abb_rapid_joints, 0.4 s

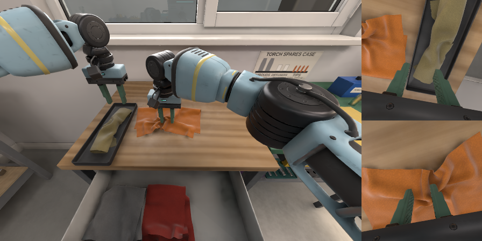R joints 133 -7 -92 47 96 -92 58, 622 53 814, 0 0 -100, 6 100 1, 30. L joints 144 31 -98 69 103 -97 38, 640 235 894, 0 1 -100, -1 100 1, 43. Torso joints 240. Base. Head 0 42. Camera 248 0 1146, 74 0 -67, 0 -100 0
T_ROB_R: MoveAbsJ [132.7,-7.4,-91.6,46.9,95.7,-91.8,57.7], vmax, fine, tool0;
T_ROB_R: g_MoveTo 30.1;
T_ROB_L: MoveAbsJ [144.3,30.8,-98.0,68.9,103.0,-96.7,38.4], vmax, fine, tool0;
T_ROB_L: g_MoveTo 42.5;
Set_torso [239.9];
Set_base [0.0,0.0,0.0];
Set_head [-0.1,42.0];

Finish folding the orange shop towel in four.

T_ROB_R: MoveAbsJ [135.7,-4.0,-92.2,53.1,98.5,-92.5,63.4], vmax, fine, tool0;
T_ROB_R: g_MoveTo 33.1;
T_ROB_L: MoveAbsJ [144.2,32.9,-97.9,74.9,102.9,-95.7,45.4], vmax, fine, tool0;
T_ROB_L: g_MoveTo 38.5;
